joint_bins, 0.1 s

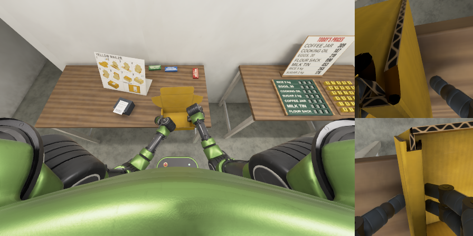R joints -19 -2 93 -28 -92 -71, 463 -120 32, 14 22 -96, -4 97 22, 20, tips 0 -17 143, 12 19 146, -12 19 146. L joints -31 -9 93 -49 -80 -57, 464 111 26, 43 -6 -90, 25 97 5, 40, tips 0 29 146, 12 -29 146, -12 -28 146. Torso joints 707. Base. Head 0 66. Camera 90 1 910, 41 0 -91, 0 -100 0

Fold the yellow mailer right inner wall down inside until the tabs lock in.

134 126 130 138 132 123 0 128 129 128 128 127 128 128 127 128 128 128 128 128 128 128 106 128 128 128 128 128 128 128 128 128 128 128 128 128 128 128
